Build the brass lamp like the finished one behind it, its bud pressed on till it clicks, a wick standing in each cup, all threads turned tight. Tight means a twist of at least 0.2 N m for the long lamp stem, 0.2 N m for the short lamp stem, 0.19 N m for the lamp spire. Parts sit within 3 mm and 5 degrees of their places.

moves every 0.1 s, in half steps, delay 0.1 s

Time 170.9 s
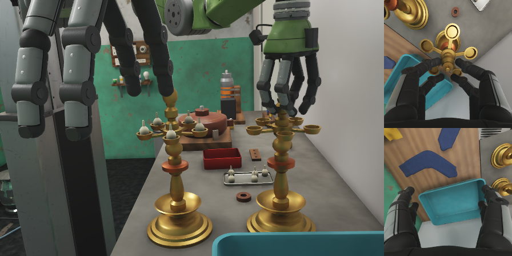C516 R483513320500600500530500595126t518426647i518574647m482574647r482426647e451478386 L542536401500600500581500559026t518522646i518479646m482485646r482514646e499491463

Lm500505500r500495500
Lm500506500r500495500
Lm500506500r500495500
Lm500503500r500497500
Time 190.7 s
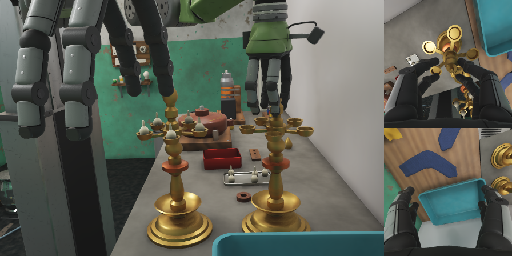C516 R483513320500600500530500595126t518426647i518574647m482574647r482426647e451478386 L534536406500600500457500410034t519525647i518475646m482475647r482525647e492486471

L493500493500446500500
L497498493500446500500
L499498494500446500500
L499498496500446500500
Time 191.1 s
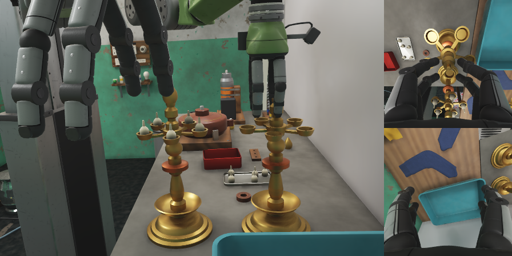C516 R483513320500600500530500595126t518426647i518574647m482574647r482426647e451478386 L532536404499600500496500400034t519525647i518475646m482475647r482525647e492487469

L501498496500446500500
L501498496500446500500
L501498494500446500500t500497500i500502500m500503500r500497500
L503498495500446500500t500494498i500507498m500507498r500493498
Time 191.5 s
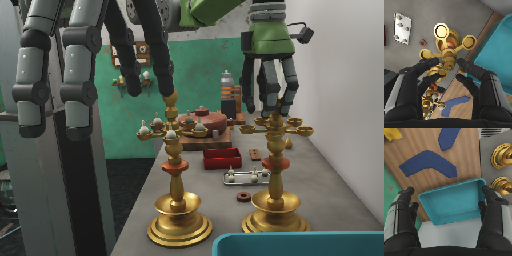C516 R483513320500600500530500595126t518426647i518574647m482574647r482426647e451478386 L532536402499600500537500407034t519525647i518475646m482475647r482525647e493489467

L503500496500450500500t500479492i500529488m500529488r500471488
L500498500500470500500t500498500i500501500m500502500r500498500
L500498502500490500500t500485494i500518493m500517493r500483493
Lt500502502i500495503m500487506r500513506
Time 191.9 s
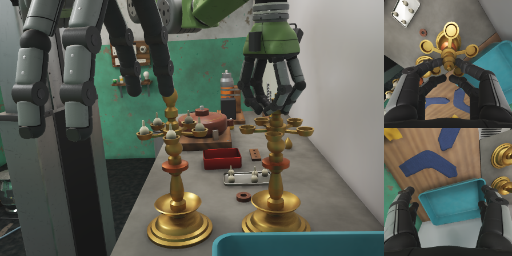C516 R483513320500600500530500595126t518426647i518574647m482574647r482426647e451478386 L533536401499600500565501424020t518520645i518483644m482492641r482508641e494490466

Li500495503
Lt500503501i500495502m500493505r500507505
Lt500501500i500498501m500501502r500498502
Lr500496500
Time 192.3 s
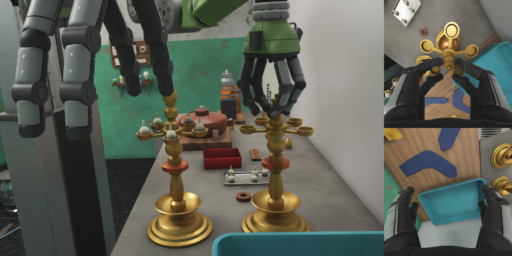C516 R483513320500600500530500595126t518426647i518574647m482574647r482426647e451478386 L533536401499600500566501425027t519522647i518479647m482482646r482518646e494489465

Lm500505500r500495500
Lm500506500r500494500
L497498504m500506500
Lm500506500r500494500
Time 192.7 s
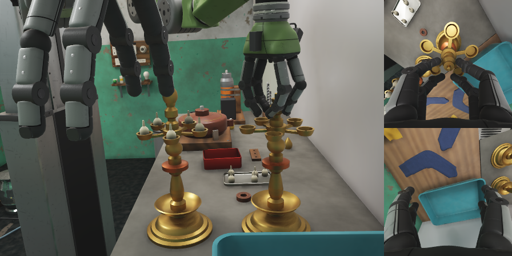C516 R483513320500600500530500595126t518426647i518574647m482574647r482426647e451478386 L533536401499600500566501425027t519522647i518478647m482488647r482512647e494490465

Lm500506500r500494500
Lt500490497i500515495m500513494r500487494
Lt500471486i500541477m500536474r500464474
Lt500457472i500555455m500549449r500451449
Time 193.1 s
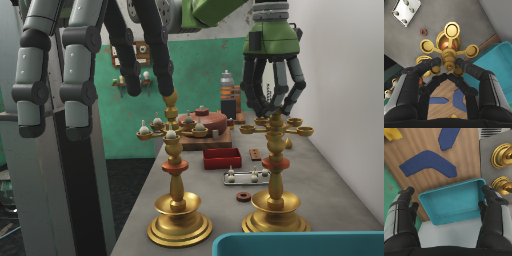C516 R483513320500600500530500595126t518426647i518574647m482574647r482426647e451478386 L533536401499600500566501425024t519521647i518481647m482494647r482506647e494490466

Lt500455468i500554450m500551443r500449443
Lr500450444
L497500505500504498500m500550445r500450445
L497502505500508498500
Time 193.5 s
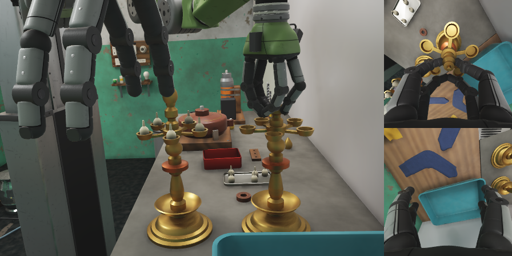C516 R483513320500600500530500595126t518426647i518574647m482574647r482426647e451478386 L533536401499600500566501425017t519518645i518485645m482496645r482504645e494490466

L496504507500512500500t499457469i500554451
L494504507500516500500
L494504507500518500500
L494504509500520502500
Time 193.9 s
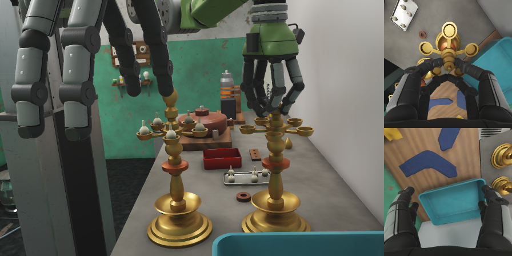C516 R483513320500600500530500595126t518426647i518574647m482574647r482426647e451478386 L533536401500600500559500419017t519518645i518485645m482496645r482504645e493490466

L494504507500522502500
L493504507500520500500
L493504507500520500500
L493504507500520502500
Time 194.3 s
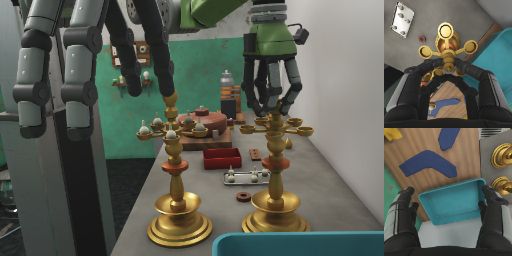C516 R483513320500600500530500595126t518426647i518574647m482574647r482426647e451478386 L533536402500600500547500412017t519518645i518485645m482496645r482504645e493490467

hold
L495504505500506500500
hold
hold
